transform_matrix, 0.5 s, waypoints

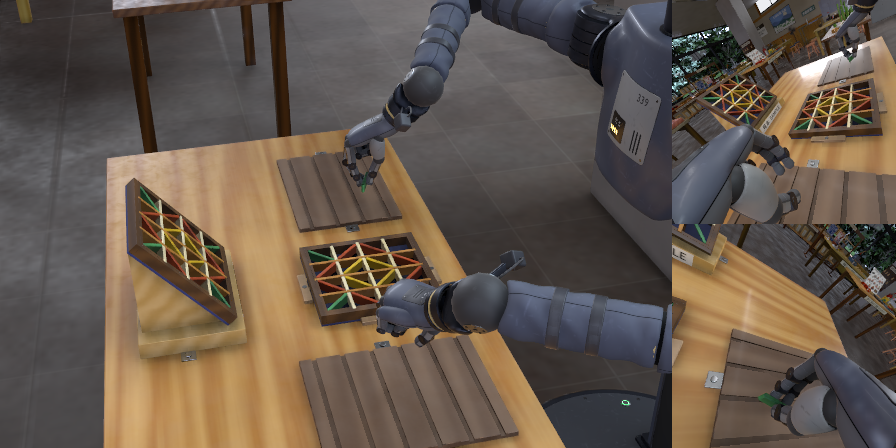R 489 -306 66, 2 -2 -100, 90 -44 2, 1, tips 15 39 125, 24 54 126, 6 55 125, -10 42 56, -22 42 51. L 541 203 92, -1 -34 -94, -58 77 -27, 24, tips 15 -27 124, 24 -66 125, 6 -66 126, -10 -40 66, -21 -39 60. Base. Camera 832 1222 929, -16 -84 -53, -98 20 -3
right matrix: 0.436 0.900 0.018 0.489 0.900 -0.435 -0.018 -0.306 -0.009 0.024 -1.000 0.066; gripper: 0.001; thumb: 0.015 0.039 0.125; index: 0.024 0.054 0.126; middle: 0.006 0.055 0.125; ring: -0.010 0.042 0.056; little: -0.022 0.042 0.051
left matrix: -0.817 -0.577 -0.007 0.541 -0.541 0.770 -0.337 0.203 0.200 -0.272 -0.941 0.092; gripper: 0.024; thumb: 0.015 -0.027 0.124; index: 0.024 -0.066 0.125; middle: 0.006 -0.066 0.126; ring: -0.010 -0.040 0.066; little: -0.021 -0.039 0.060
base: 0.000 0.000 0.000

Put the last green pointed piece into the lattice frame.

right matrix: 0.656 0.754 0.019 0.476 0.754 -0.656 -0.026 -0.169 -0.007 0.031 -0.999 0.065; gripper: 0.000; thumb: 0.018 0.058 0.118; index: 0.022 0.043 0.122; middle: 0.006 0.048 0.122; little: -0.022 0.042 0.050
left matrix: -0.817 -0.577 -0.006 0.541 -0.541 0.770 -0.338 0.203 0.200 -0.272 -0.941 0.093; thumb: 0.015 -0.028 0.124
